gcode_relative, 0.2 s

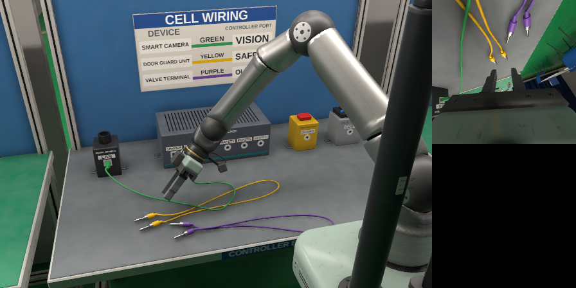R 401 460 890, -23 66 -72, -96 -5 26, 32. Base. Camera -516 529 1558, 85 -19 -49, -23 -97 -1

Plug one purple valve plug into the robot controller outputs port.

G91 G1 X-21.8 Y-14.7 Z-2.6 A-5.9 B-6.9 C8.2 S31.8
